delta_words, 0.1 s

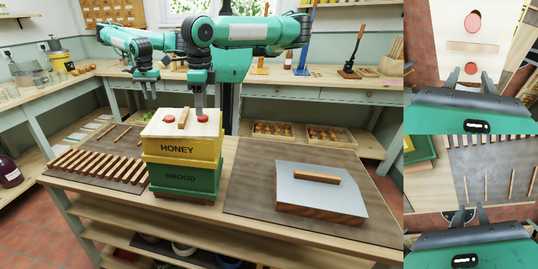R -249 326 878, 0 100 0, -98 0 20, 28. L -11 253 568, 0 100 0, 20 0 98, 52. Camera 587, -2 52 85, 100 4 0

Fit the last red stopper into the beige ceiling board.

R right 0 L left 29 up 5 away 2 tipaway 0
